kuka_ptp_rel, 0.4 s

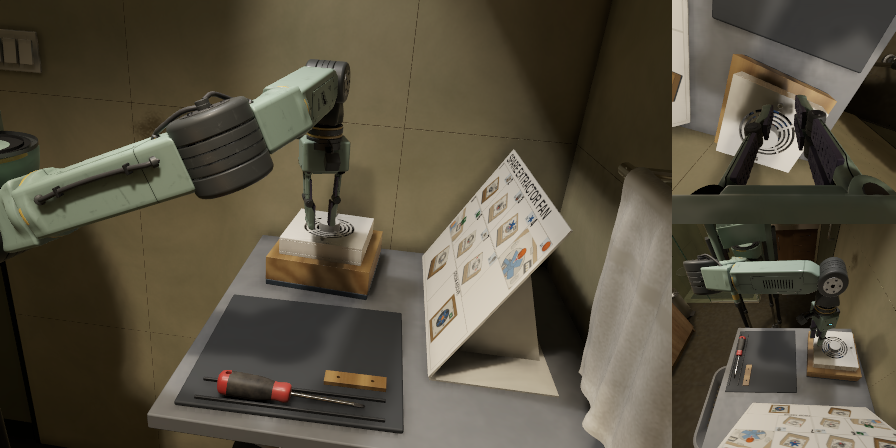R joints 34 113 -84 96 -67 92 155, 711 152 146, 1 0 -100, -100 3 -1, 27. Torso joints 580. Base. Camera 496 -749 522, 24 89 -39, 97 -23 7

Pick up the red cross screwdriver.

PTP_REL {A1 11.59, A2 -5.44, A3 8.57, A4 12.50, A5 -4.49, A6 2.64, A7 -41.90}
GRIP(47.0)
SET_torso({t1 -0.9})
